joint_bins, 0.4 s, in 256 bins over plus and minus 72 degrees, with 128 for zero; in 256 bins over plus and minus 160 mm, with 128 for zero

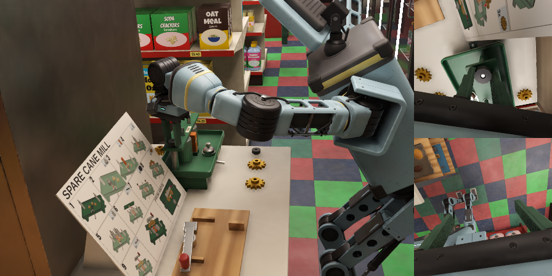R joints 42 130 26 121 -35 97 -140, 293 -318 299, 0 0 -100, 0 -100 0, 110. L joints 136 40 -91 73 -81 103 -85, 598 302 156, -1 1 -100, 87 -48 -1, 28. Torso joints 367. Base. Camera 247 1469 741, 19 -88 -44, -98 -18 -7

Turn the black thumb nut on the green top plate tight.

128 128 128 128 128 128 128 255 126 128 131 128 126 129 86 0 128 128 128 128
